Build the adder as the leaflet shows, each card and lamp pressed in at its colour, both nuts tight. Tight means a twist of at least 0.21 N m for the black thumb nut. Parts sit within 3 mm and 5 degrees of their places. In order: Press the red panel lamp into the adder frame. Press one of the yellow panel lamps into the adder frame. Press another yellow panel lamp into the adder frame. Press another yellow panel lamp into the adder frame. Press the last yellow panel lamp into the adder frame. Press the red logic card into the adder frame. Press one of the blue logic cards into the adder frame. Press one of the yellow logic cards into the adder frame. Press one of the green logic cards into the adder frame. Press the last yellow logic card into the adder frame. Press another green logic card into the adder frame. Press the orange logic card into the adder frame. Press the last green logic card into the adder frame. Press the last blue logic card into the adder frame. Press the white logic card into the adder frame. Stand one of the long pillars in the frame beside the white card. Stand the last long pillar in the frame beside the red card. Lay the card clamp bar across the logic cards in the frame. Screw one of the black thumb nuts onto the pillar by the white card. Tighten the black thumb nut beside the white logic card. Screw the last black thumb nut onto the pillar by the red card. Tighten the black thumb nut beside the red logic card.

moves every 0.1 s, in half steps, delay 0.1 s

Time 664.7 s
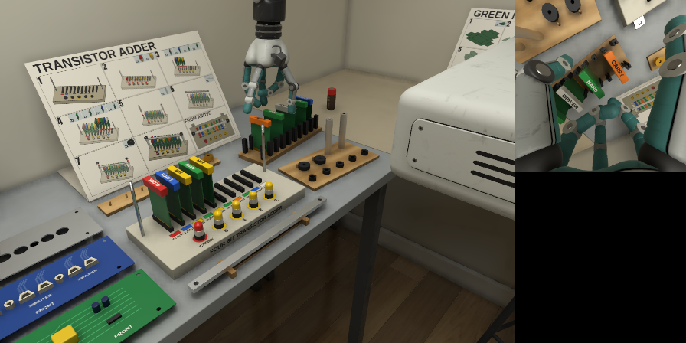C531 R500582471495600493423500564061t500426647i611464629m512517647r488517647l516505617e543456406

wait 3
R501498498
hold
hold
R500512500
R500522500
R500524500
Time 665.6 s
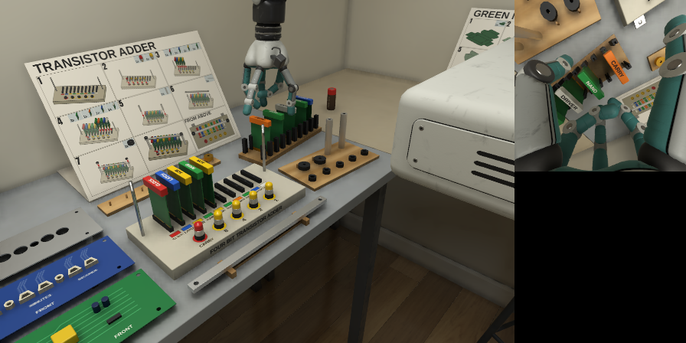C531 R500585471495600493423500564061t500426647i611464629m512517647r488517647l516505617e543457407

R502518501
R503510500
hold
R501498498
hold
Rt500515500m494492500r506492500
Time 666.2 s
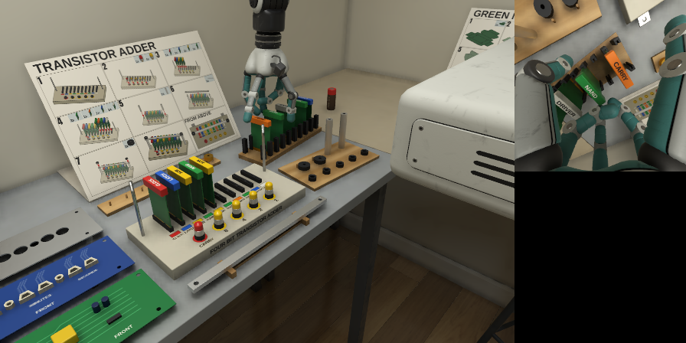C531 R500588471495600494423500564061t500426647i611464629m512517647r488517647l516505617e542459407

Rt500527500m489484490r511484489
Rm488484488r512483488
Rt500515499m488484487r511484487
Rt500525497m489485487r511485487
Rt500526497m489485486r511485486
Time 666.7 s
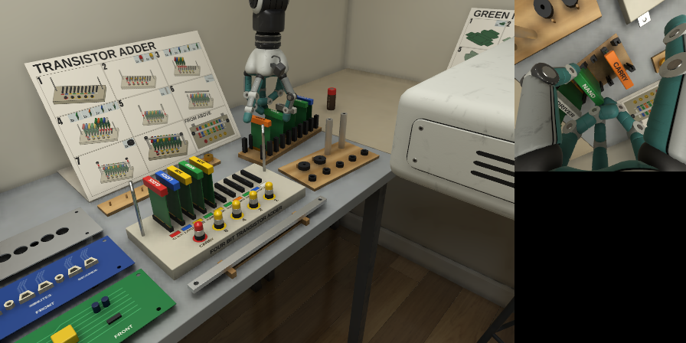C531 R500588471495600493423500564038t500440647i611464629m506508643r494508643l516505617e542459408

hold
Rm489485486
hold
Rm489485487
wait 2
R503476500
R504452498
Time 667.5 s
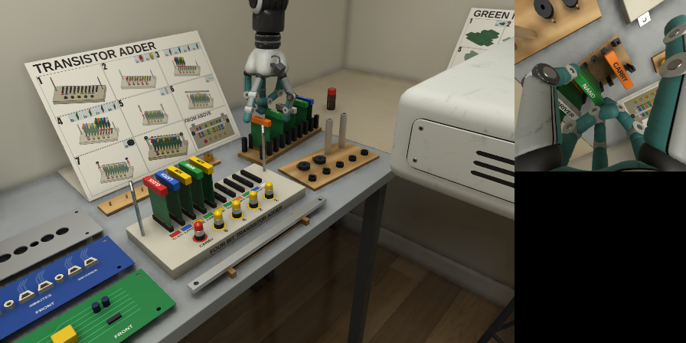C531 R500587471495600493423500564037t500440648i611464629m506508643r494508642l516505617e543458407

R504422495
R500404490
R492396478498502499500
R483400463
R471422440498502499500
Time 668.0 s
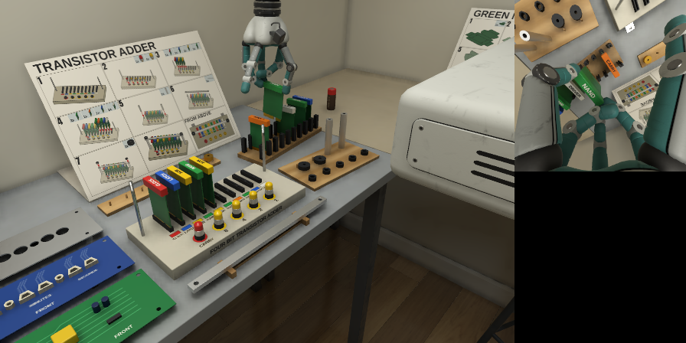C531 R499565468495600493424500565037t500440648i611464629m506508642r494508642l516505617e546444398

R462444423498504499500
R455464409497504497500
R452474404497504497500
R451484401497504497500
R453494400497504497500
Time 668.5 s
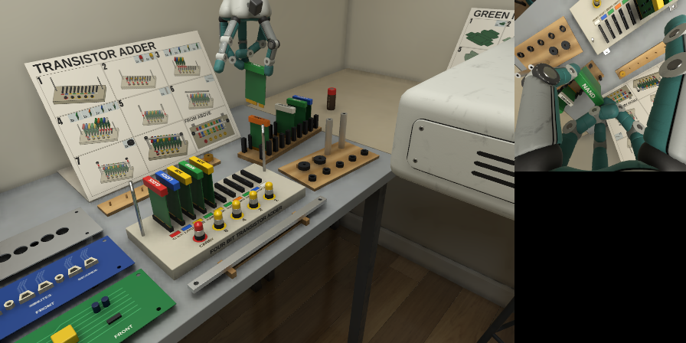C531 R487553446496600492426502567037t500440648i611464629m506508642r494508642l516505617e543434384

R453516403497504497500
R455538407497504497500
R456548408496504499500
R458548409496504499500
R465550420497504497500
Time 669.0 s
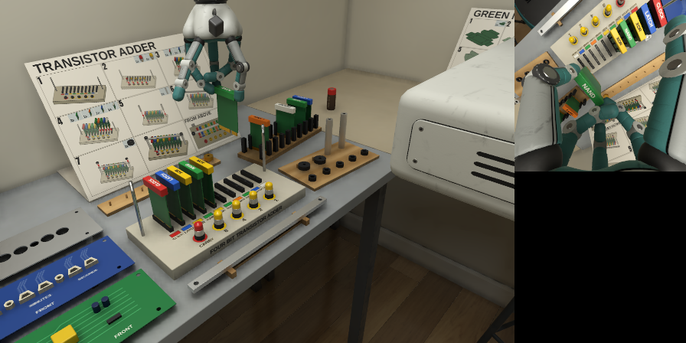C531 R474561421498599490429506570037t500440648i611464629m506508642r494508642l516505617e535434376

R474554437
R486550466
R496540489
R503522500
hold
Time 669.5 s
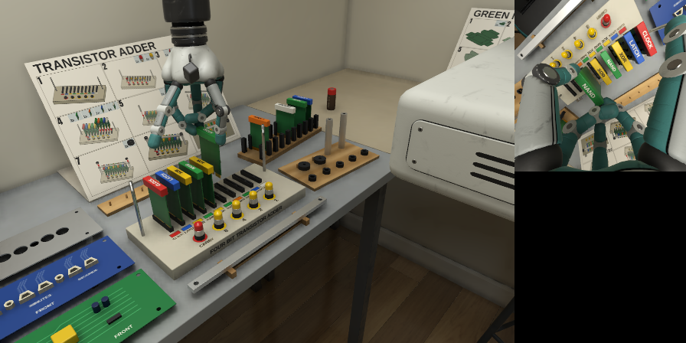C531 R468574410500599489430508571037t500440648i611464629m506508642r494508642l516505617e528439376

hold
hold
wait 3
R503498503
hold
R504498501
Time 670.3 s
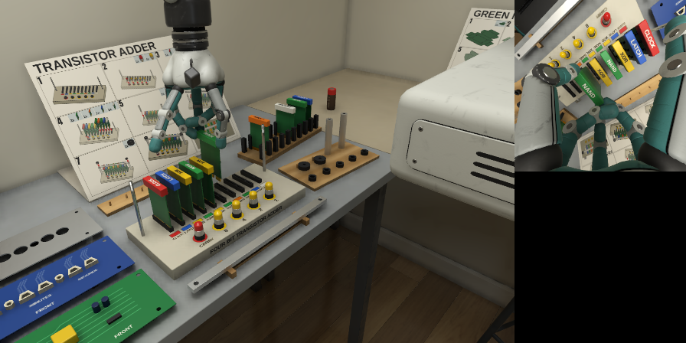C531 R468574410499599489430507571037t500440648i611464629m506508642r494508642l516505617e528439376

hold
hold
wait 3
R501518498497500497500
R501538498497498495500
R500546500
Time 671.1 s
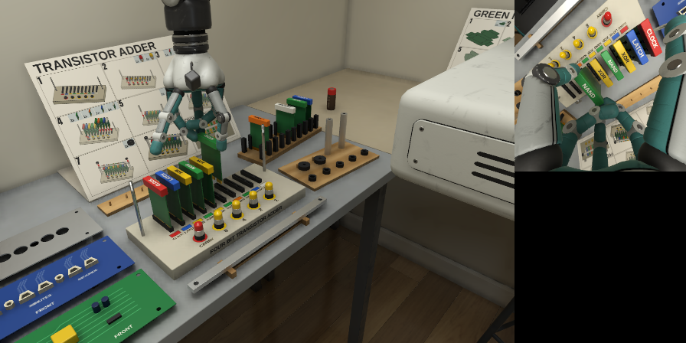C531 R469578410502599488430510570037t500440648i611464629m506508642r494508642l516505617e526443378

R502538501
R503528500
R503522500
R504522498
R504526498
